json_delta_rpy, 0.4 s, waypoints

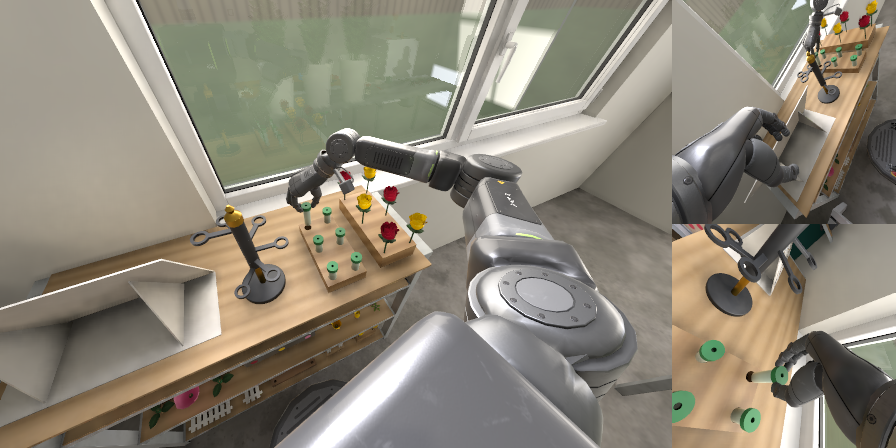R 516 -261 142, 23 -8 -97, 34 94 0, 23, tips 15 25 124, 24 62 126, 6 64 125, -10 40 60, -21 40 54. L 313 298 402, 0 0 -100, -71 71 0, 46, tips 15 -16 124, 24 -77 125, 6 -78 125, -10 -40 66, -21 -39 59. Base. Head -35 47. Camera 57 -46 590, 56 -40 -73, -58 -82 0

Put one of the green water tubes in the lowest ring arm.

{"right": {"position": {"x": -26.4, "y": 11.6, "z": 92.0}, "rotation": {"roll": 0.1, "pitch": 0.2, "yaw": 1.9}, "grip": 0.08, "thumb": {"thumb_x": 1.0, "thumb_y": 8.5, "thumb_z": -2.0}, "index": {"index_x": -0.6, "index_y": -5.0, "index_z": -1.2}, "middle": {"middle_x": -0.1, "middle_y": -2.7, "middle_z": -0.9}, "ring": {"ring_x": 0.0, "ring_y": 0.9, "ring_z": -1.6}, "little": {"little_x": 0.1, "little_y": 0.8, "little_z": -0.8}}, "left": {"position": {"x": -0.1, "y": 0.1, "z": 0.0}, "rotation": {"roll": 0.0, "pitch": -0.1, "yaw": 0.0}, "grip": 0.49, "thumb": {"thumb_x": 0.1, "thumb_y": 0.2, "thumb_z": 0.2}, "index": {"index_x": 0.0, "index_y": 0.2, "index_z": 0.0}, "middle": {"middle_x": 0.0, "middle_y": 0.1, "middle_z": 0.0}, "ring": {"ring_x": 0.0, "ring_y": 0.0, "ring_z": -0.1}, "little": {"little_x": 0.2, "little_y": 0.0, "little_z": -0.1}}}
